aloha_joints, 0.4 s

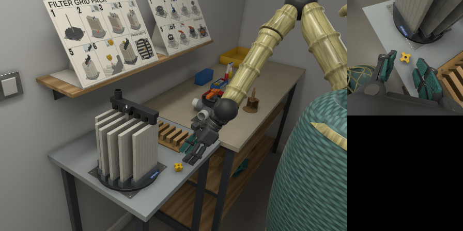R joints 131 17 44 135 -128 -23 -102, 524 95 77, 25 48 -84, 88 -47 0, 52. Torso joints 621. Camera -89 699 734, 66 -56 -49, -62 -78 6
[2.278, 0.300, 0.776, 2.363, -2.233, -0.407, -1.781, 0.47, 0.621]

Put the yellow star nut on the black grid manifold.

[2.185, 0.253, 0.804, 2.296, -2.276, -0.451, -1.746, 0.47, 0.621]
